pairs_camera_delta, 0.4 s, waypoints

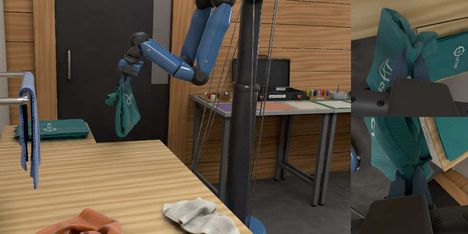R -246 -178 2028, -34 92 21, -94 -33 -11, 14. L -244 -134 1840, -33 92 21, -94 -32 -11, 12. Base. Camera 1384, 4 -97 -23

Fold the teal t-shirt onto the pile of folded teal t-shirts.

R: position x=-1 y=+1 z=-2 rotation rx=+0.2 ry=-0.1 rz=-0.1 grip=-6 | L: position x=-1 y=+1 z=-2 rotation rx=+0.2 ry=-0.1 rz=-0.1 grip=-4 | base forward=+29 left=-111 turn_left=+6.5
